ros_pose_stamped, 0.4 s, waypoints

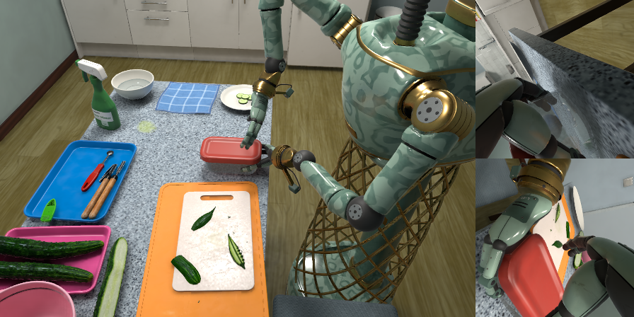R 351 -148 849, 45 -9 -89, 31 95 5, 81, tips 13 -27 93, 18 105 93, 4 106 95. L 356 -122 774, 86 -28 -42, 36 93 10, 71, tips 13 3 105, 17 -81 105, 3 -81 105. Camera 546 622 1466, -16 -73 -67, -98 22 0
right_pose: {position: {x: 0.3506, y: -0.1479, z: 0.8487}, orientation: {x: 0.158, y: 0.959, z: -0.010, w: 0.234}}
right_gripper: {position: 0.0806}
right_thumb: {thumb_x: 0.0126, thumb_y: -0.0272, thumb_z: 0.0934}
right_index: {index_x: 0.0177, index_y: 0.1054, index_z: 0.0935}
right_middle: {middle_x: 0.0035, middle_y: 0.1059, middle_z: 0.0946}
left_pose: {position: {x: 0.3561, y: -0.1216, z: 0.7741}, orientation: {x: 0.181, y: 0.823, z: -0.055, w: 0.535}}
left_gripper: {position: 0.0714}
left_thumb: {thumb_x: 0.0125, thumb_y: 0.0033, thumb_z: 0.1045}
left_index: {index_x: 0.0172, index_y: -0.0806, index_z: 0.1048}
left_middle: {middle_x: 0.0031, middle_y: -0.0808, middle_z: 0.1053}

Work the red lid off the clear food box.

right_pose: {position: {x: 0.3603, y: -0.1234, z: 0.8207}, orientation: {x: 0.158, y: 0.959, z: -0.008, w: 0.235}}
right_thumb: {thumb_x: 0.0126, thumb_y: -0.0203, thumb_z: 0.0968}
right_index: {index_x: 0.0176, index_y: 0.1001, index_z: 0.0968}
right_middle: {middle_x: 0.0035, middle_y: 0.1027, middle_z: 0.0967}
left_pose: {position: {x: 0.3569, y: -0.1215, z: 0.7741}, orientation: {x: 0.181, y: 0.823, z: -0.054, w: 0.535}}
left_gripper: {position: 0.0564}
left_thumb: {thumb_x: 0.0139, thumb_y: -0.0366, thumb_z: 0.1031}
left_index: {index_x: 0.0168, index_y: -0.0491, index_z: 0.1017}
left_middle: {middle_x: 0.0034, middle_y: -0.0630, middle_z: 0.1034}
